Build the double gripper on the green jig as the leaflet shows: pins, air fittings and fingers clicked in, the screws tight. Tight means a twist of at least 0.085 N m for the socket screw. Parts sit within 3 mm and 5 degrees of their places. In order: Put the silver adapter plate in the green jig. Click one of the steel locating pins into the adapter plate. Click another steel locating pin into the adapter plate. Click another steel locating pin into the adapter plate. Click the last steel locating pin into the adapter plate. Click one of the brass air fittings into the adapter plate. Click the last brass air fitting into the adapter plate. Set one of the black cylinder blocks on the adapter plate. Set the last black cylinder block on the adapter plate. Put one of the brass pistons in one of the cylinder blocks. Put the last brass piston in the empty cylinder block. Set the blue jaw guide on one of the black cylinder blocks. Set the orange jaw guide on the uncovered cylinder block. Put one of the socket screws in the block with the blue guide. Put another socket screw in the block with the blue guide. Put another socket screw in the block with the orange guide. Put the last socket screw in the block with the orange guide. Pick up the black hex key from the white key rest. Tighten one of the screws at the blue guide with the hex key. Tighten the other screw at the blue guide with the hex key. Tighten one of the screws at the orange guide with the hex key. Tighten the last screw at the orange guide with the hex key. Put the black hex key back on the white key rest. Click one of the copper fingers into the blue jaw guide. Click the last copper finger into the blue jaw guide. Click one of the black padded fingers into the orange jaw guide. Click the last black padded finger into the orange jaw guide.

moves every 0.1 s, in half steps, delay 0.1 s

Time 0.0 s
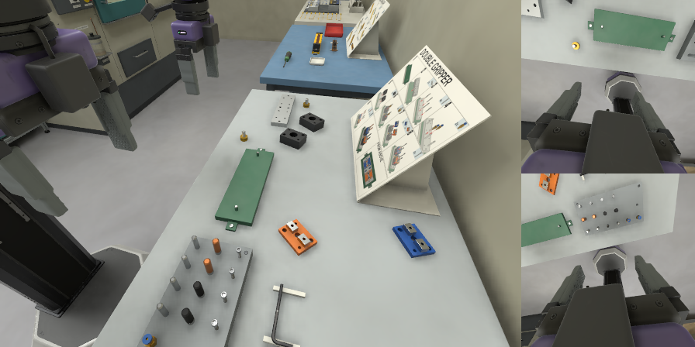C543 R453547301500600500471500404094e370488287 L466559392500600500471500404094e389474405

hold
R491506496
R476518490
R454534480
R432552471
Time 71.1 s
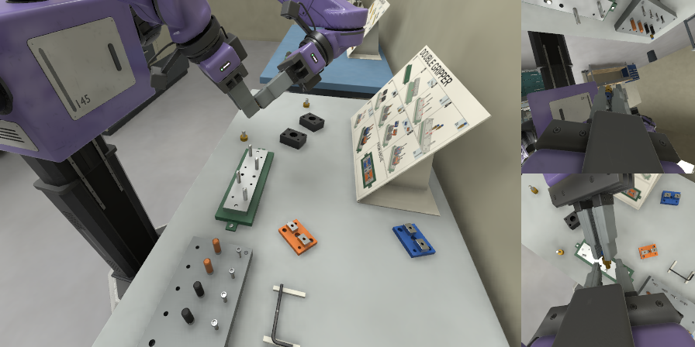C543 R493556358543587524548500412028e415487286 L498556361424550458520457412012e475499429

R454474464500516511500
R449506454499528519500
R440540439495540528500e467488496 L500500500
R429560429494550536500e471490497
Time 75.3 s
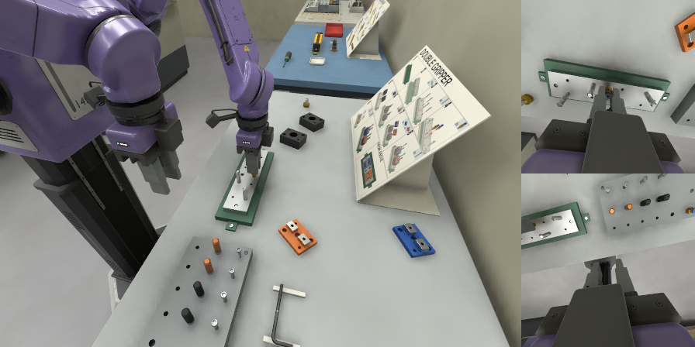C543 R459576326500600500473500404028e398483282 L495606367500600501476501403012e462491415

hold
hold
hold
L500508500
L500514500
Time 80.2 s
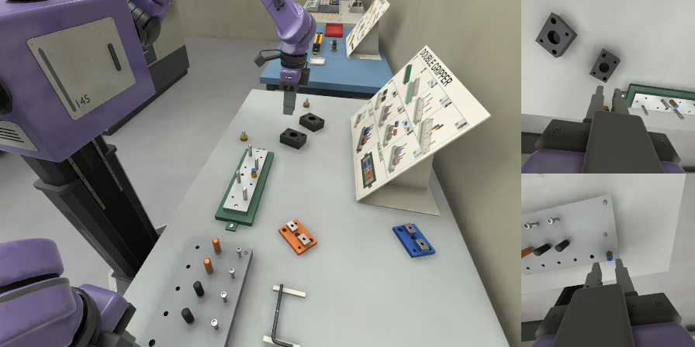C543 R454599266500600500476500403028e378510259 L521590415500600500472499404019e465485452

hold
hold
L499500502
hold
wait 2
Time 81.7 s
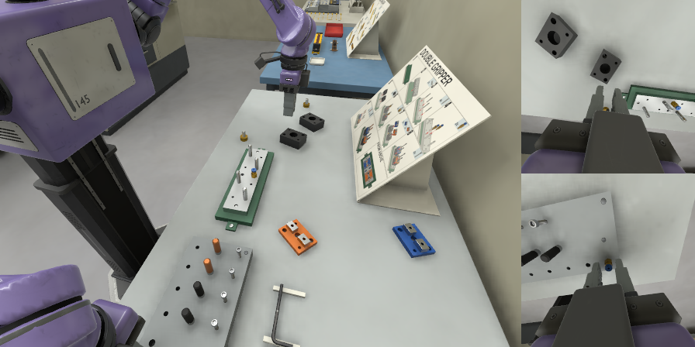C543 R454608265500600500476500403028e381514258 L521591415500600500472500404019e465485451

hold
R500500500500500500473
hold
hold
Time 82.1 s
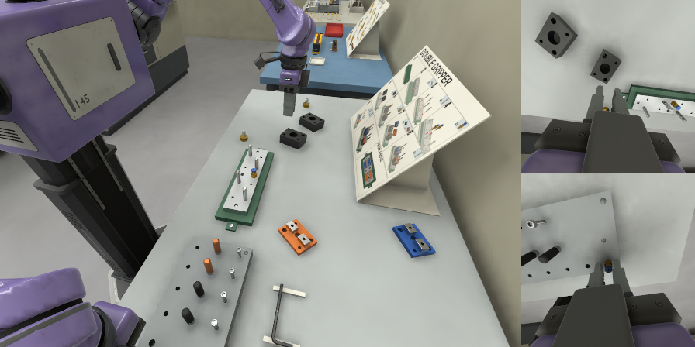C543 R455609265500600500476500403013e381514258 L521591415500600500472500404019e466485451

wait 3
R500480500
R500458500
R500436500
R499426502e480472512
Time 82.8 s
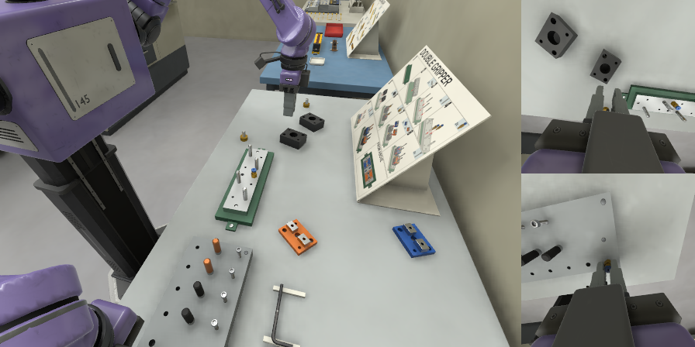C543 R455605265500600500476500403013e379512259 L521591415500600500472500404019e466485451

R500422506e482472512
R502426512e503436531
R510436530e523412546
R517450554
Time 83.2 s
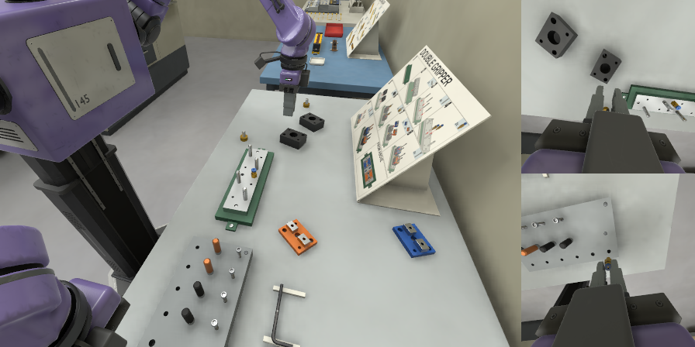C543 R455592266500600500477500403012e378502263 L521591415500600500472500404019e466485451

R528466587
R533484610
R538494621e568462534
R539500628e576466537
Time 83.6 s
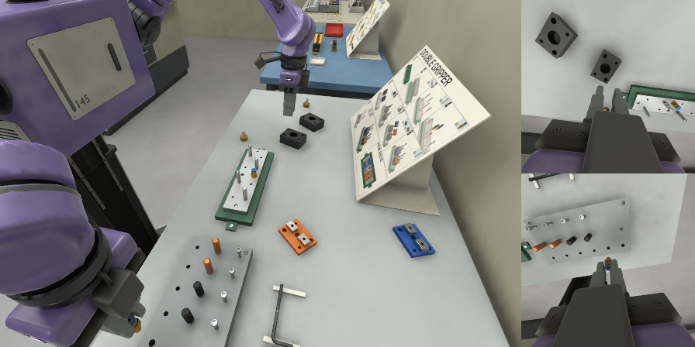C543 R459586281500600499476499403012e388492270 L521591415500600500472500404019e465485451

R539500630e578470542
R540500630e581470550
R539500630e581474556
R540500630e581478562
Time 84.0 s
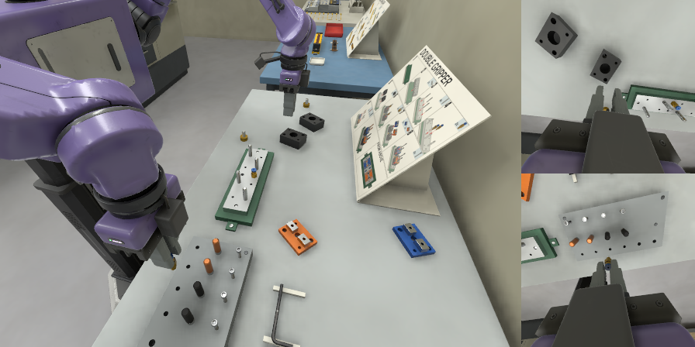C543 R466586302500600499476499403012e402486279 L521591415500600500472500404019e465485451

R540500630e579482566
R540500630e577488572
R540500630e574492575
R540500630e570496578
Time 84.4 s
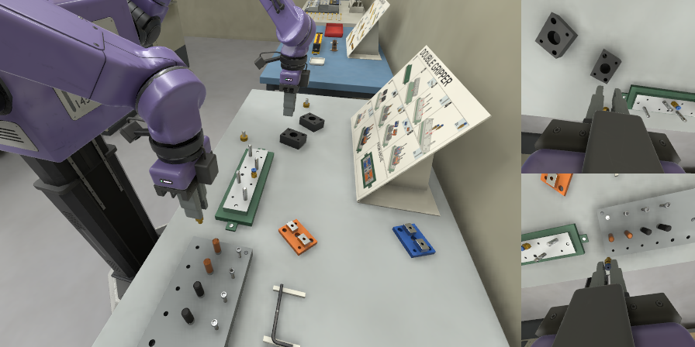C543 R472586322499600499476499403012e412484288 L521591415500600500472500404019e465485451

R540498630e567500581
R539498630e563506584
R539498630e558512586
R539500628e554516586
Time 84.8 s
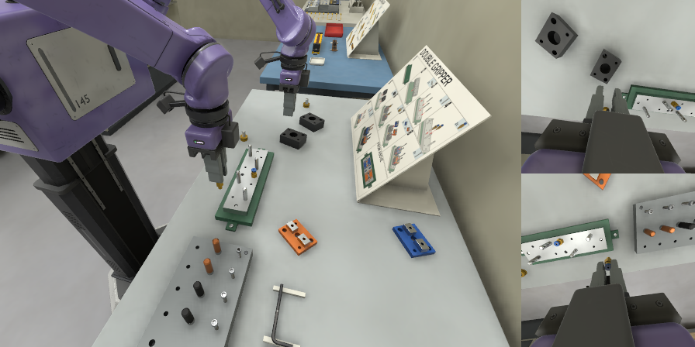C543 R479586344499600499476499403012e424484302 L521591415500600500472500404019e465485451

R537506616e550522580
R532518597
R524534570
R515548543
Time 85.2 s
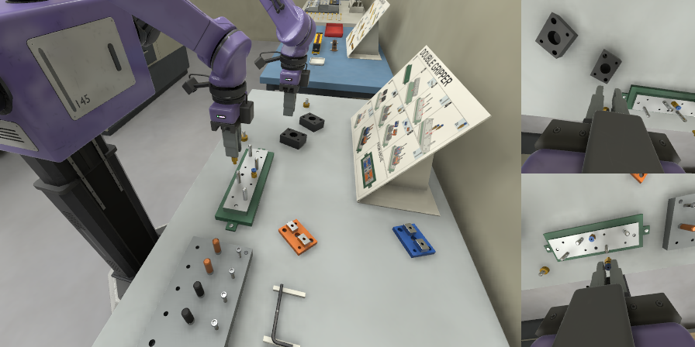C543 R485588364499600499476499403012e433487316 L521591415500600500472500404019e465485451

R509558521
R505562509
R503556503
R501546498
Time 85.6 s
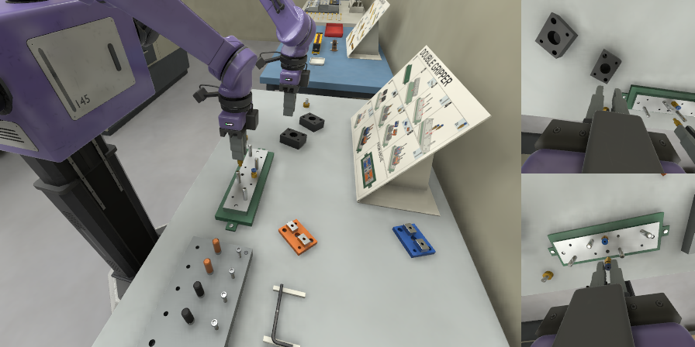C543 R487597369499600500476500403012e438492323 L521591415500600500472500404019e465485451

R501530498
hold
hold
hold
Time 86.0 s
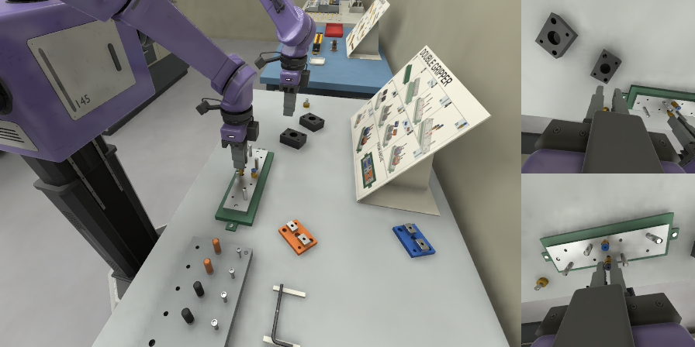C543 R487603369500600500476500403012e440495324 L521591415500600500472500404019e465485451

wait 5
R501500498503498499500
R503502499503494499500
R503504499
R503508499
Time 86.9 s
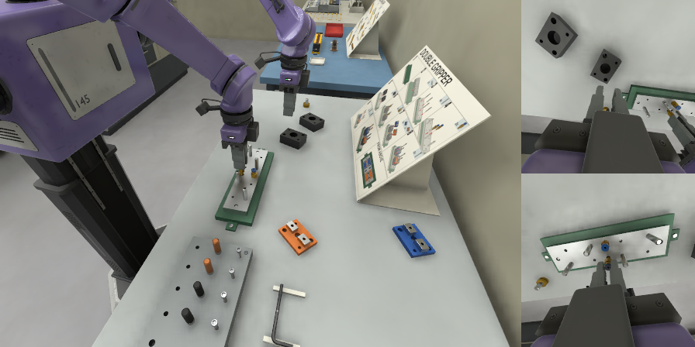C543 R487603369500600501478501403012e440495323 L521591415500600500472500404019e465485451

R501512498
R500516500e506510496
hold
hold
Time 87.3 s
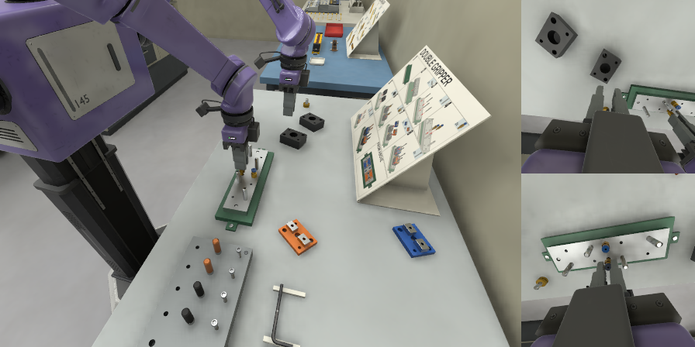C543 R488603369501600501479501402012e441495323 L521591415500600500472500404019e466485451

hold
R496516500
hold
hold
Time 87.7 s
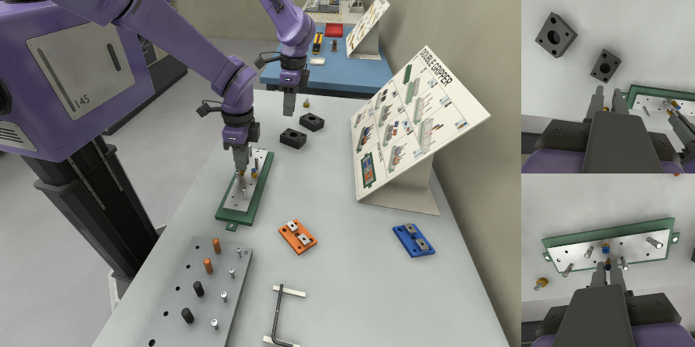C543 R488603369502600501479501402012e441496323 L521591415500600500472500404019e466485451

R493508501
R493500501
R496494500
R497488501
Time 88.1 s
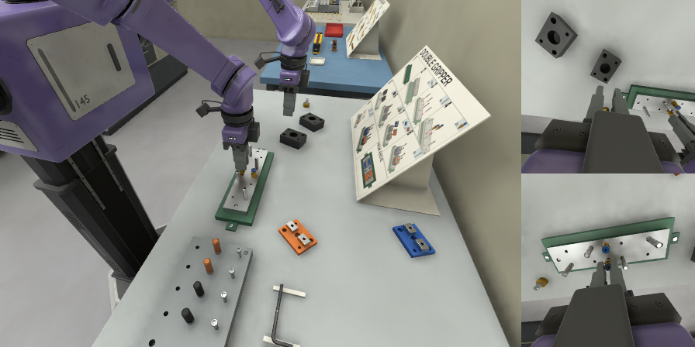C543 R488603369501600501479501402012e441495323 L521591415500600500472500404019e465485451

hold
hold
hold
hold
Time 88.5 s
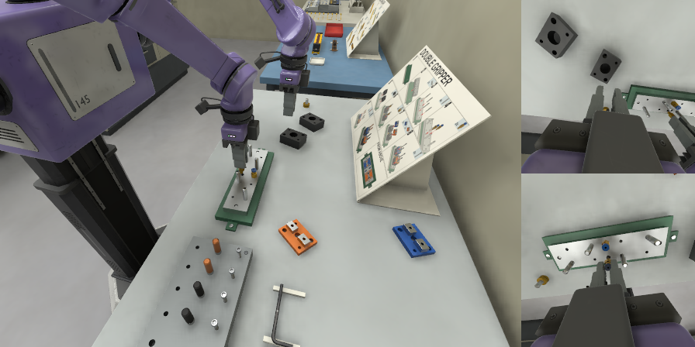C543 R487602369500600501479501402012e440495322 L521591415500600500472500404019e465485452

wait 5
R500500500499502493500
R498502499496502488500
R498502499495502485500
R498504499496502490500
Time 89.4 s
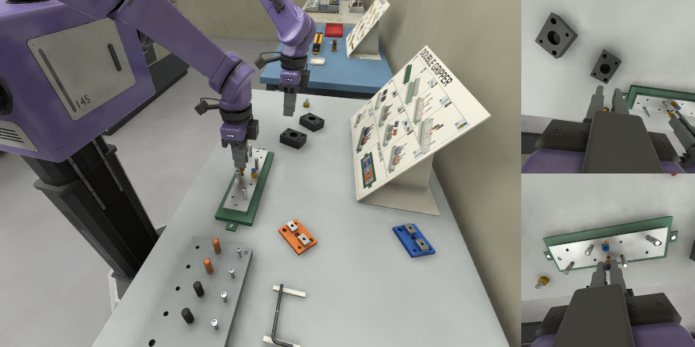C543 R487602369504600500478501402012e439493324 L521591415500600500472500404019e465485452

R500504500
R500508500499500497500
R501510498
R501510498
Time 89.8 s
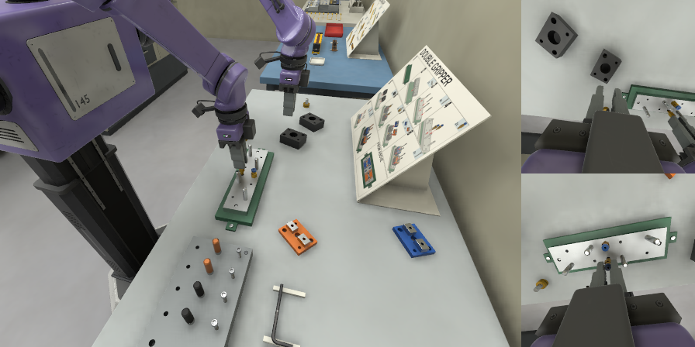C543 R487603369508600498478500403012e438492326 L521591415500600500472500404019e465485452

R500510500
R500510500
hold
R500504500
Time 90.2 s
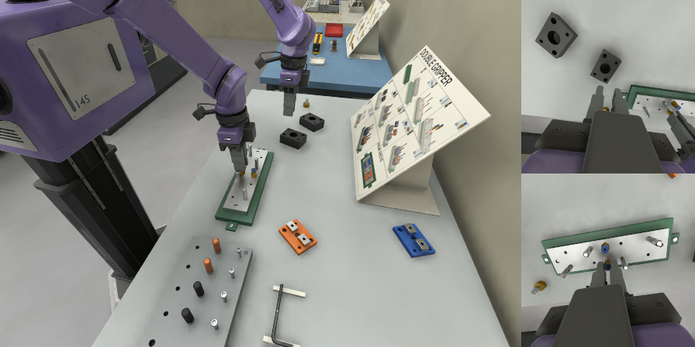C543 R487605369509600498478500402012e439493327 L521591415500600500472500404019e465485452

hold
hold
R498500499500500500510
R498500499500500500507
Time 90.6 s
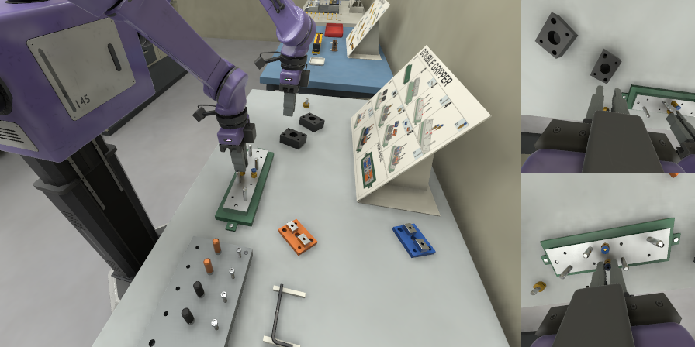C543 R487605369509600498478500403017e439493327 L521591415500600500472500404019e465485452

hold
R500500500
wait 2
R500504500500502504500
R500510500503502510500
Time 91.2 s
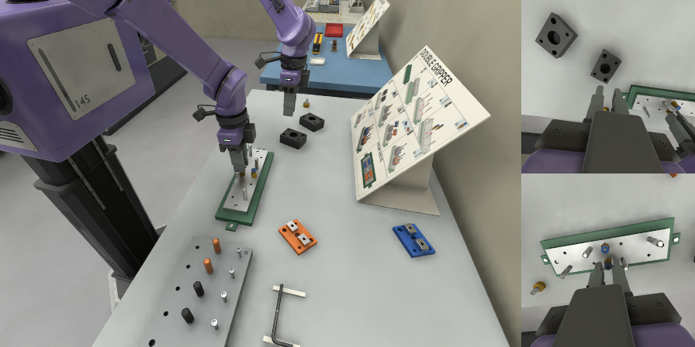C543 R487605369509600498478500403019e439493327 L521591415500600500472500404019e465485452

R502512501503504514500
R502510501503502514500
hold
R500504500
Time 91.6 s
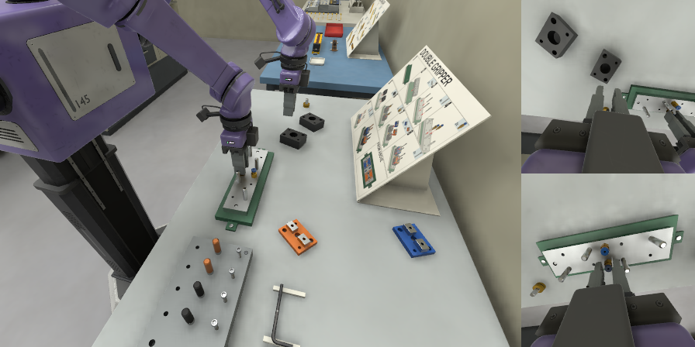C543 R487607369502600500476500403019e441496325 L521591415500600500472500404019e465485452

hold
R500500500500500500481
hold
hold
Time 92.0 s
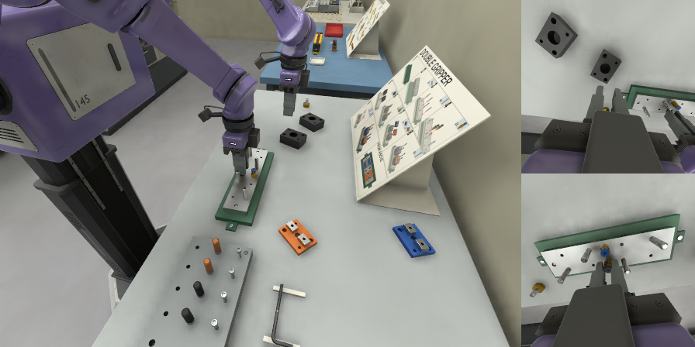C543 R487607369500600500476500403012e442497325 L521591415500600500472500404019e465485452

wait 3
R500506500
R500512500
R500520500
R500526500
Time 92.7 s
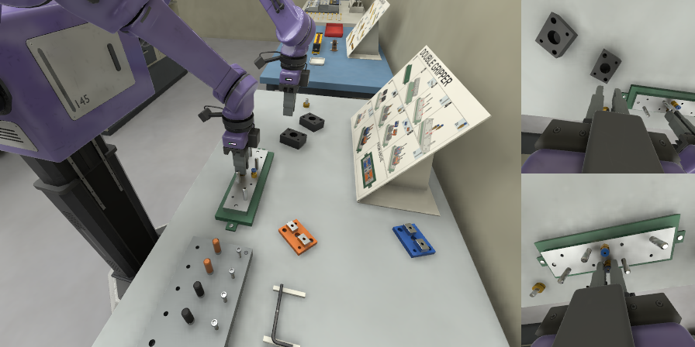C543 R487607369500600500476500403012e442497325 L521591415500600500472500404019e465485451

R500532500
R500534500
hold
hold
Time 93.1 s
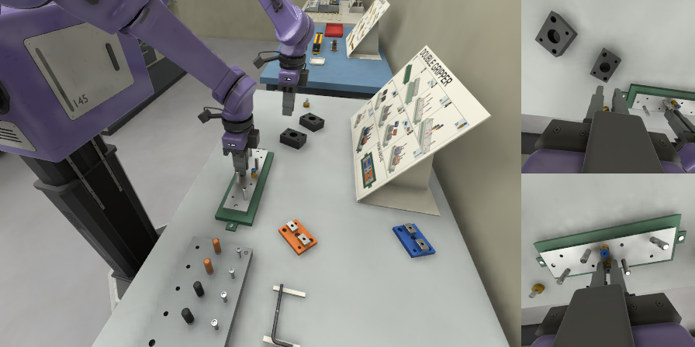C543 R487608369501600500476500403012e443498326 L520591415500600500472500404019e466485451

R500522500e508512497
R500510500e504506495
R500502500e500500494
R500494500e497498497
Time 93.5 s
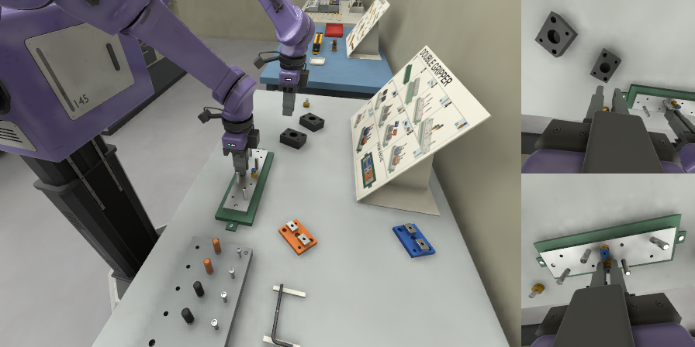C543 R487608369501600500476500403012e443498325 L521591415500600500472500404019e466485451

R500492500e499498497
hold
hold
hold
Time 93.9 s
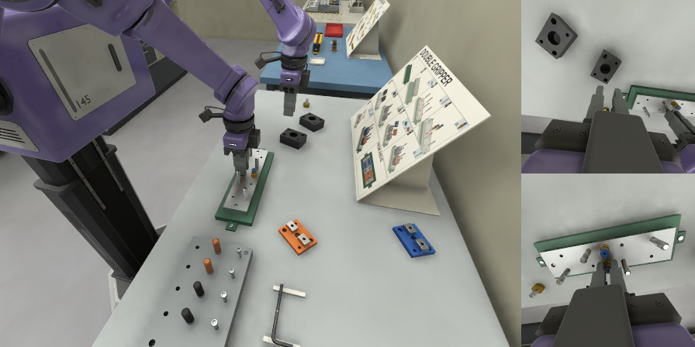C543 R488608369499600500476500403012e443498324 L521591415500600500472500404019e465485452

hold
hold
R500494500
R500492500
R498490499
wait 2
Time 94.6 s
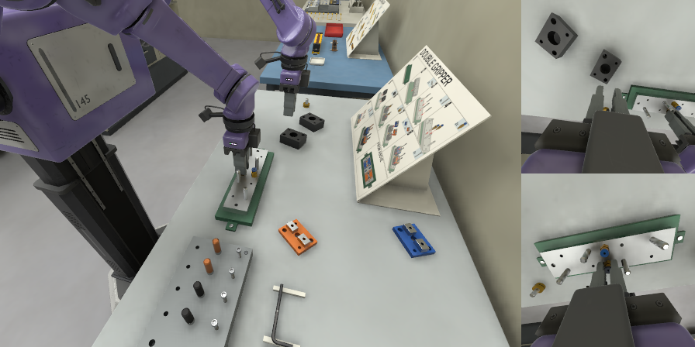C543 R488607369500600500476500403012e442498324 L521591415500600500472500404019e465485452

hold
R499500502
R499504502500502500510
R499504502500502500507
R498502499
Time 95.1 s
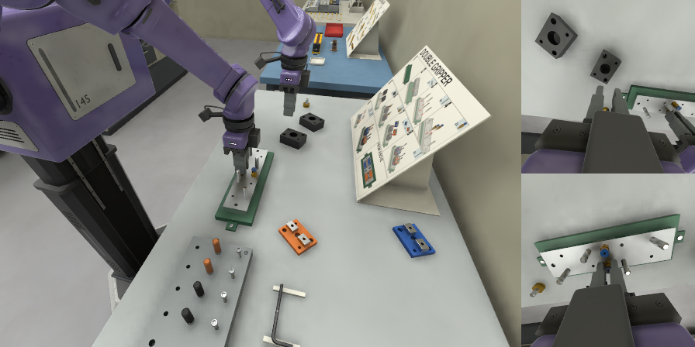C543 R488607369500600500476500403022e442498324 L521591415500600500472500404019e465485451

hold
hold
hold
hold
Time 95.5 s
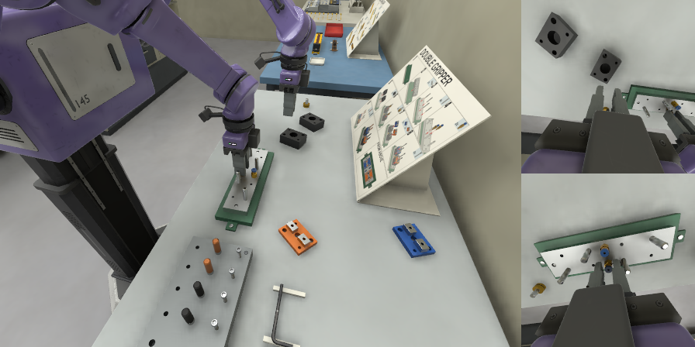C543 R487608369500600500475500403019e442498324 L521591415500600500472500404019e466485451

hold
hold
R500502500
R500506500
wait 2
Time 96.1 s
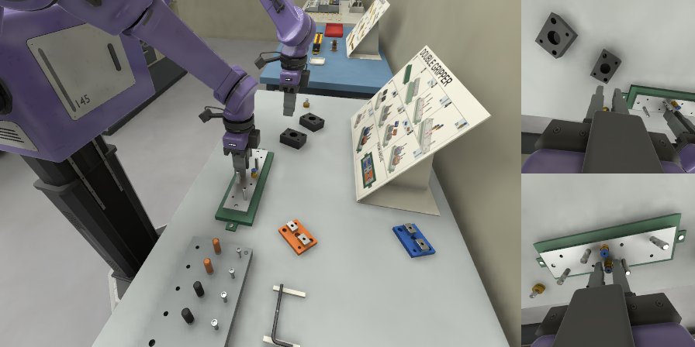C543 R487608369500600500475500403019e443498325 L521591415500600500472500404019e465485451

hold
R500476500 L511506511500508500540
R499452497 L523514524500516500540
R497428486 L542524547500530500540e527536539
R491420468 L558534564501542498523e536550551
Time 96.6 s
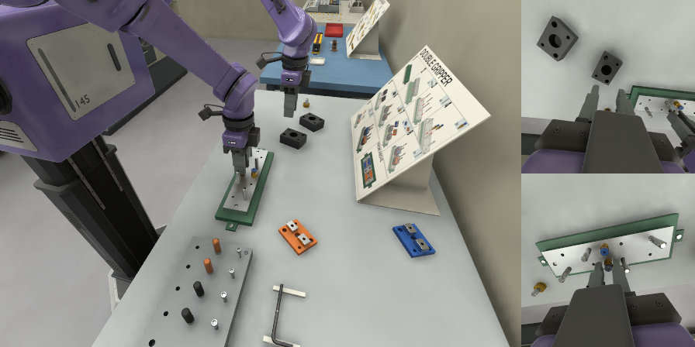C543 R487604369500600500475500403019e440494323 L523593417500600500467500406060e468488454

R482432437 L570542578501552498500
R477452407e453462423 L575544582501554498500
R470472380500502500500e450472411 L574542579500554500500
R467484368e445478407 L568538572500548500500
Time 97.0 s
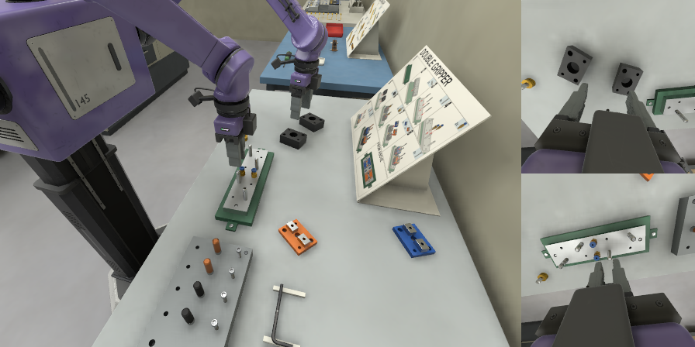C543 R485593360500600500475500403019e434488316 L533598428500600500444500417072e473496462

R464488365e440484407 L557534562501542498500
R462488364497502501500e435490409 L545526550501532498500
R462488364 L530520533501522498500
R463488362 L516516519501512498500
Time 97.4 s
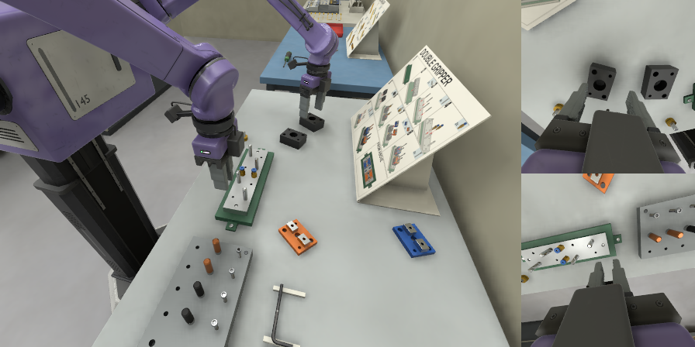C543 R480591338501600501474501403019e424485299 L544605439499600500425499434072e477506467

R464490363499502502500 L508510507501506498500
R467490368e426510425
R469494384499502502500e435514435
R473500405e449516449
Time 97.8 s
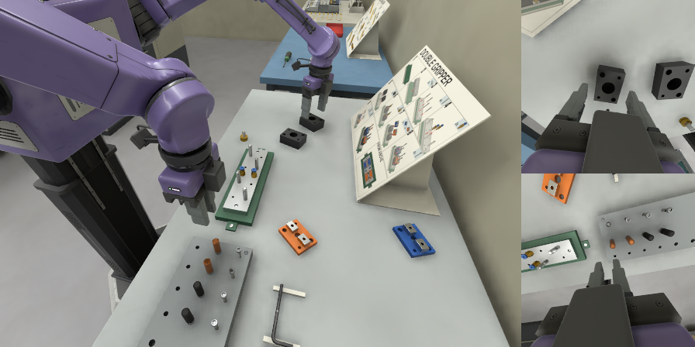C543 R474588315501600501473501404019e411485286 L546607442500600500421500439072e478509468

R482512437e471514469
R491522464
R496520483
hold
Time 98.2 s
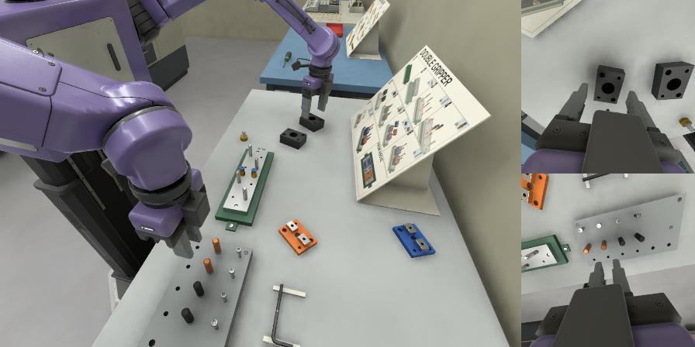C543 R470590303500600501473501404019e405488278 L546607442500600500421500439072e478509468

hold
hold
R498500499500502500500
R500500500
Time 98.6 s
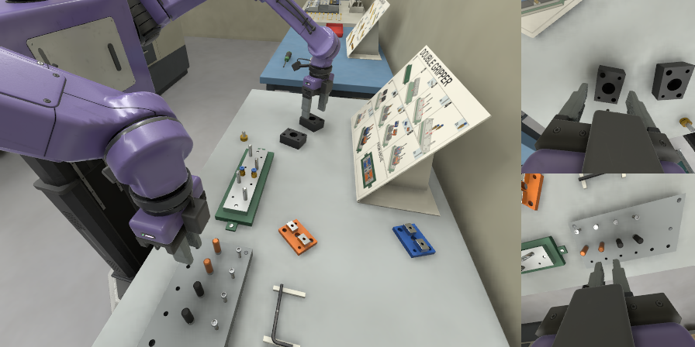C543 R470591302500600500473500404019e405488278 L546607442500600500421500438072e478509468

hold
hold
hold
L498514499
L498528499
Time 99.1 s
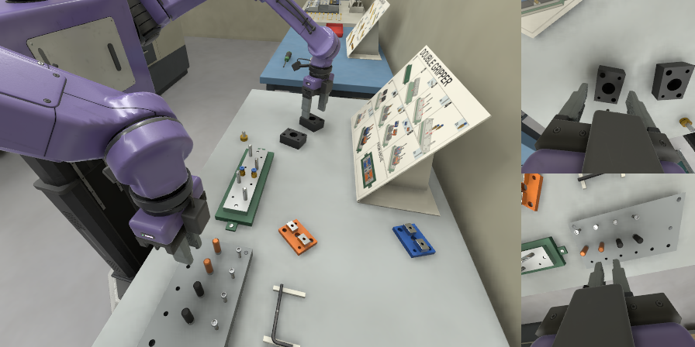C543 R470591302500600500472500404019e405488278 L546607442500600500421500438072e479509468

L498544499
L500548500
L500544500
L497532501
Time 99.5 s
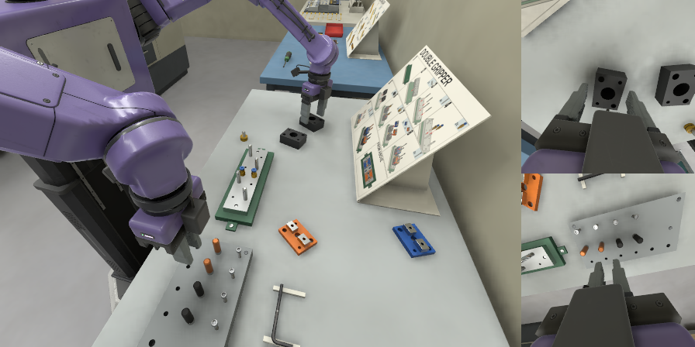C543 R470591302500600500472500404019e405488278 L546613442500600500421500438072e480512467

L498518499
hold
L500502500
L500500500500500500460
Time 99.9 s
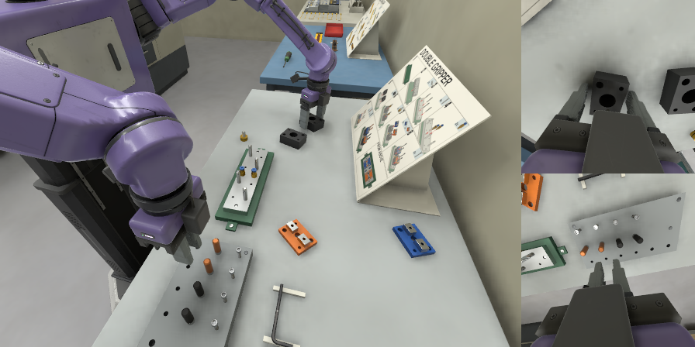C543 R470591302500600500472500404019e405488278 L546617442500600500421500439072e481514466

L500500500500500500460
L500500500500500500460
L500500500500500500490
L500500500500500500490
L500500500500500500490
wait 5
L500480500
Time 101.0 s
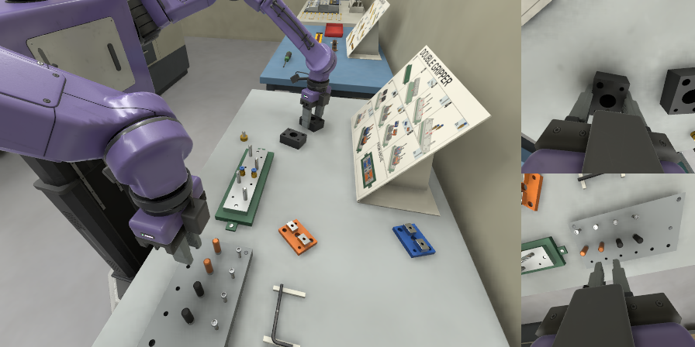C543 R470591302500600500472500404019e405488278 L546617442500600500421500439052e481514466

L500458500
L500434500
L497422497
L490420487500504500500
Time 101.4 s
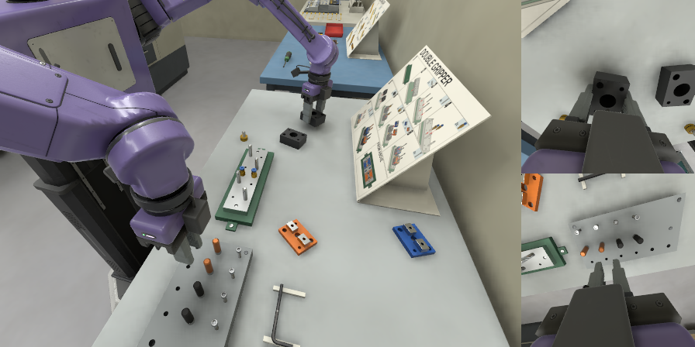C543 R470591302500600500472500404019e405488278 L546610442500600500421500438052e480511467

L481426473500508500500e478460506
L463444447499516502500e479460498
L448460421499524502500e483464489
L435476403500530500500e487464478
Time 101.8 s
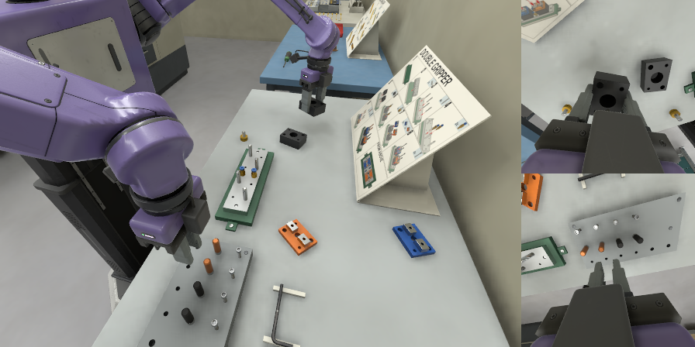C543 R470591302500600500472500404019e405489278 L542599436500600500418500443052e476504468

L428482394500532500500e490466470
L425486390500532500500e493470463
L426486389500532500500e493472458
L425488390500532500500e494478455
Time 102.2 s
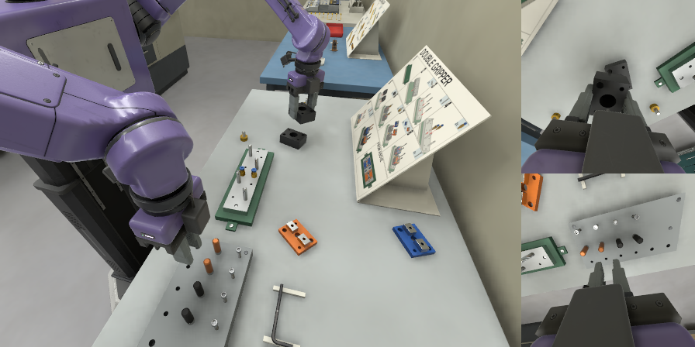C543 R470591302500600500472500404019e405488278 L530596418500600500409500459052e474498463

L426488389499534502500
L426488389499534502500
L425488390499534502500
L425488390500532500500
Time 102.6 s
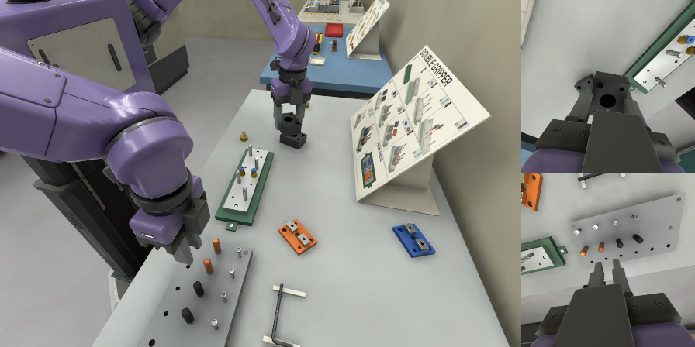C543 R470591302500600500472500404019e405489278 L516594397500600500402500481052e473493452

L425488390500532500500
L425488390500532500500e497494438
L425488390500532500500
L425488390498532499500
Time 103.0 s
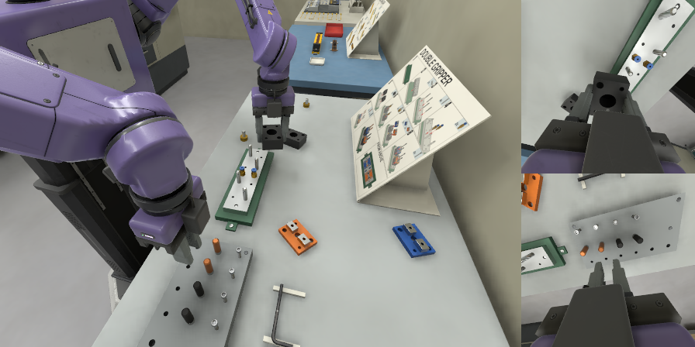C543 R470591302500600500472500404019e405489278 L505592381500600501400500497052e472492443

L427488391497532501500
L431490399497530501500
L439494409499528502500
L454510432500520500500
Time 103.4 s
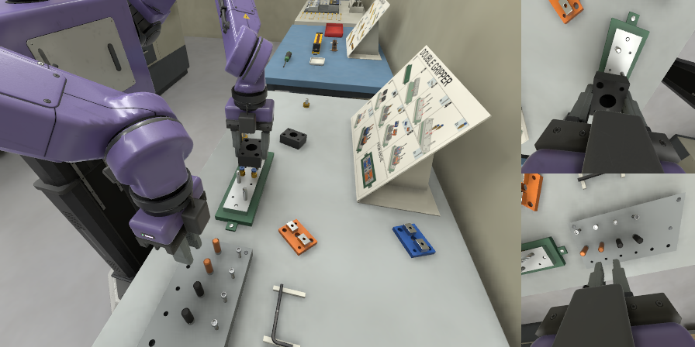C543 R470591302500600500472500404019e405488278 L493591363500600500401500516052e470492432

L469528453500514500500
L484538476e509524473
L493536491
L498522499
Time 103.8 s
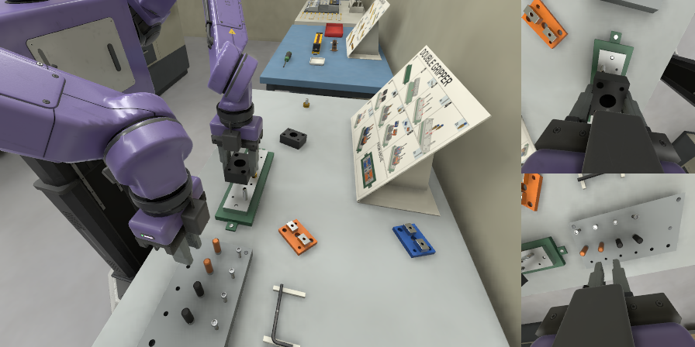C543 R470591302500600500472500404019e405488278 L488595355500600501403500524052e470495423

hold
hold
hold
hold
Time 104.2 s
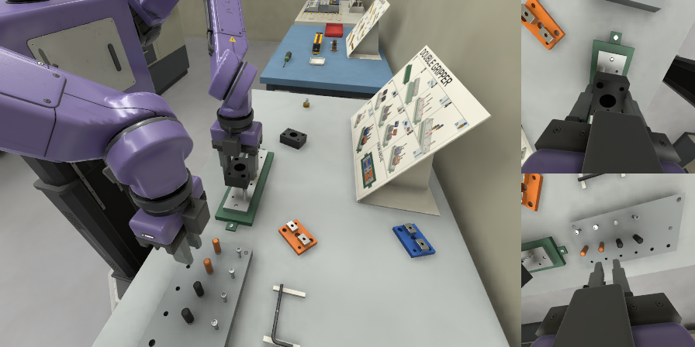C543 R470591302500600500472500404019e405489278 L488598355500600500403500524052e471496423

hold
hold
L500498500
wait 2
L500504500498502499500
L502510501
L502514501
L502514501
